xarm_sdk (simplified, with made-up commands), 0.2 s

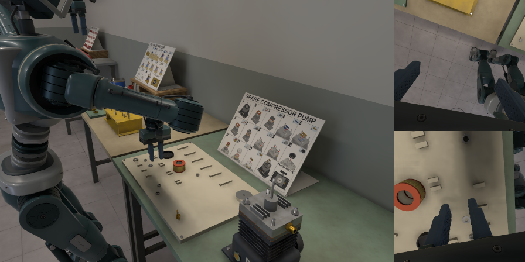R 359 -98 73, -1 -1 -100, -100 10 1, 26. L 283 396 512, 0 0 -100, 0 -100 0, 110. Base. Camera -95 -960 605, 55 73 -40, 80 -60 0
right.set_servo_cartesian([358.8, -98.3, 73.2, 179.3, -0.4, -95.6])
right.set_gripper_position(202)
left.set_servo_cartesian([282.7, 395.5, 511.7, -179.9, -0.1, 0.1])
left.set_gripper_position(850)
base.move(0.0, 0.0, 0.0)

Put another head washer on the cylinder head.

right.set_servo_cartesian([361.9, -57.4, 61.2, 179.4, -0.1, -95.6])
left.set_servo_cartesian([282.7, 395.5, 511.9, -180.0, -0.1, 0.0])
base.move(-0.1, -0.2, 0.0)
